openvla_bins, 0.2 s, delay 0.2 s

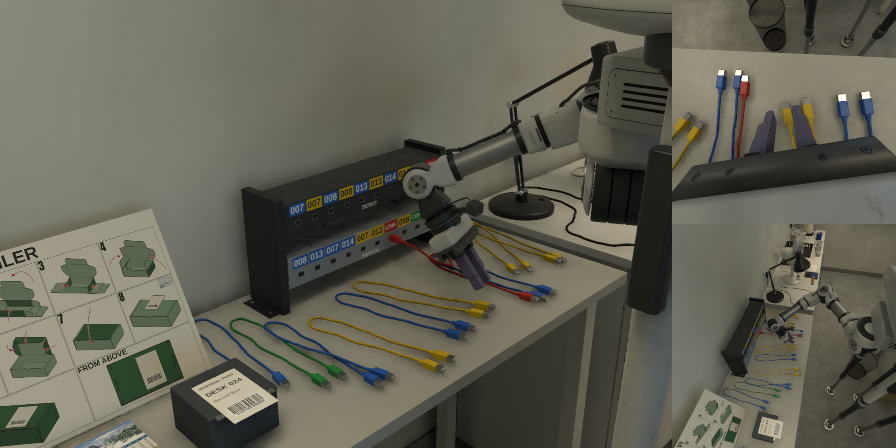R 280 108 1395, 53 85 4, -49 35 -80, 24. Camera 1457, -3 -93 -38

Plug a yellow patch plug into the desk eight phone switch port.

128 130 129 128 128 128 56
